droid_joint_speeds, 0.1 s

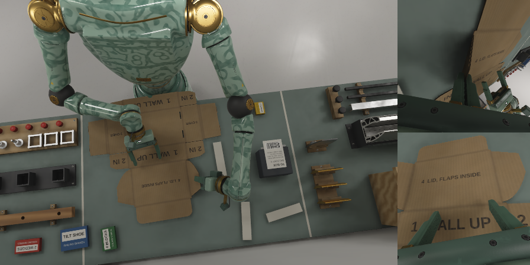R joints 40 17 -74 105 26 -89 87, 457 18 37, 65 22 -73, 31 -95 -1, 92. L joints 56 28 -42 44 130 -113 41, 533 231 46, -20 -69 -69, 13 -72 68, 2. Torso joints 345. Base. Camera 624 240 1160, -25 -1 -97, -3 100 0

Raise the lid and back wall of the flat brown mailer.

[-0.19, 0.72, -0.27, 0.81, -0.23, 0.43, -0.33, 0.22, -0.01, 0.01, 0.00, 0.03, 0.00, 0.00, 0.01, 1.00, 0.000, 0.000, 0.000, 0.00]
